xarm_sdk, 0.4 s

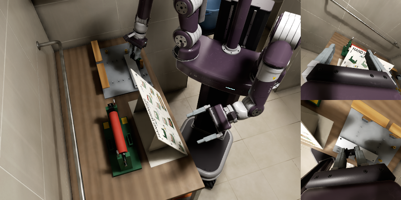R 87 -476 214, 26 -17 -95, -14 -98 14, 30. L 445 15 344, 63 -71 -32, -63 -70 34, 94. Base. Camera 942 119 1170, -52 -31 -80, -47 88 -3
right.set_servo_cartesian([86.7, -475.8, 214.0, 171.8, -16.2, -5.9])
right.set_gripper_position(273)
left.set_servo_cartesian([445.4, 15.2, 344.2, 133.7, -62.2, 1.1])
left.set_gripper_position(850)
base.move(0.0, 0.0, 0.0)

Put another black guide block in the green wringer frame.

right.set_servo_cartesian([116.8, -488.7, 219.6, 167.5, -15.0, 13.1])
right.set_gripper_position(218)
left.set_servo_cartesian([445.6, 15.0, 344.1, 133.6, -62.2, 1.2])
